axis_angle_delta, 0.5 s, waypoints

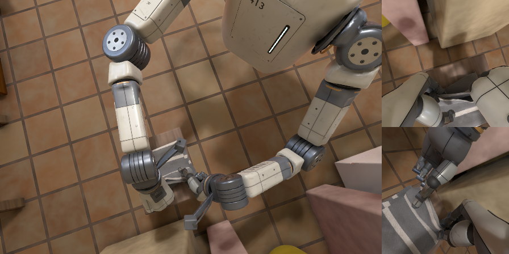R 560 13 369, 18 -33 -93, 32 91 -26, 0, tips 15 42 125, 22 53 126, 2 47 126, -13 47 121, -28 49 110. L 486 60 355, 0 -79 -62, -35 -58 74, 12, tips 15 -26 125, 15 -62 126, 6 -44 75, -10 -40 66, -22 -39 59. Camera 431 51 977, -12 -10 -99, -60 80 -1

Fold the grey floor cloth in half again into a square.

right position: 0.0 0.0 0.0; thumb: 0.4 3.2 -1.6; index: -0.3 -2.1 -0.9; middle: 0.2 -0.9 -0.5; ring: 0.0 0.0 0.0; little: 0.0 0.0 0.0
left position: 0.2 0.5 -0.5; rotation: -0.73 0.66 0.18 0.1; gripper: 0.0; thumb: 0.0 -1.1 0.0; index: 0.1 1.1 0.0; middle: 0.0 0.1 0.0; ring: 0.0 0.0 -0.1; little: 0.0 0.1 -0.1
